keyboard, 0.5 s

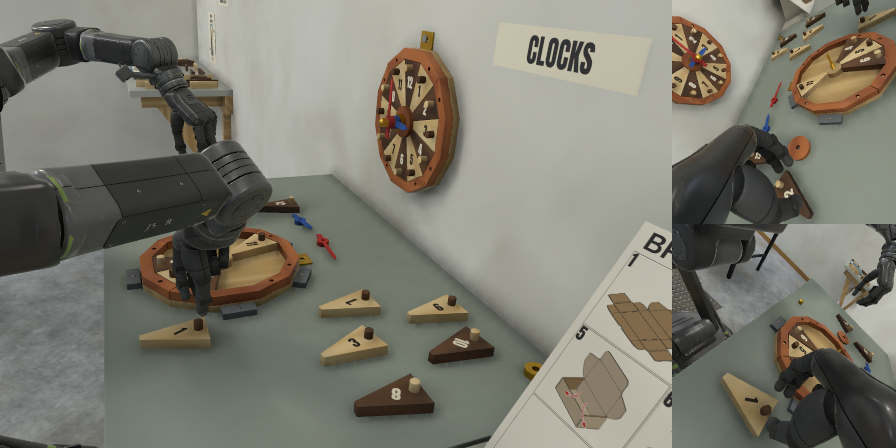R -168 389 637, 0 100 0, -50 0 86, 30, tips 15 24 125, 24 69 125, 7 69 126, -10 40 66, -22 39 60. L -286 334 1113, 0 100 0, -88 0 48, 33, tips 15 -23 125, 24 -70 125, 6 -71 125, -10 -40 66, -21 -39 59. Base. Camera 455, 2 39 92, 100 -5 0

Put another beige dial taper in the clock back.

R> a1 f10 x10 thumb 0 7 0 index 0 -5 0 middle 0 -6 0 L> x1
